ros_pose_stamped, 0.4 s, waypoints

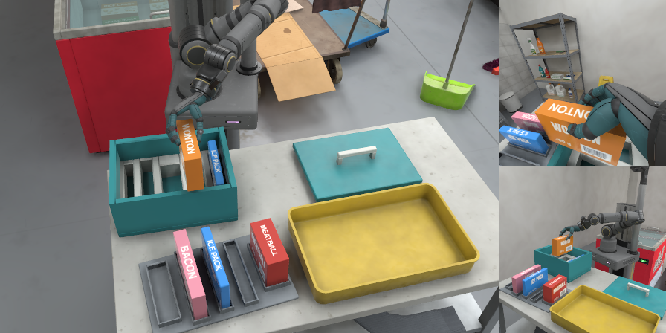R 514 25 248, 76 17 -62, 22 -98 0, 35, tips 12 16 104, 18 63 106, 3 63 105. Base. Camera 1433 187 1072, -71 -1 -71, -1 100 0
pose: {position: {x: 0.5138, y: 0.0247, z: 0.2476}, orientation: {x: -0.896, y: -0.100, z: -0.431, w: 0.046}}
gripper: {position: 0.0349}
thumb: {thumb_x: 0.0119, thumb_y: 0.0157, thumb_z: 0.1044}
index: {index_x: 0.0181, index_y: 0.0628, index_z: 0.1055}
middle: {middle_x: 0.0035, middle_y: 0.0634, middle_z: 0.1053}
base: {forward: 0.0000, left: 0.0000, turn_left: 0.000}

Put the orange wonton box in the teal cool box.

pose: {position: {x: 0.4564, y: 0.0274, z: 0.2487}, orientation: {x: -0.895, y: -0.089, z: -0.435, w: 0.045}}
gripper: {position: 0.0199}
thumb: {thumb_x: 0.0149, thumb_y: 0.0297, thumb_z: 0.1014}
index: {index_x: 0.0179, index_y: 0.0544, index_z: 0.1041}
middle: {middle_x: 0.0036, middle_y: 0.0578, middle_z: 0.1040}
base: {forward: -0.0001, left: 0.0001, turn_left: 0.000}
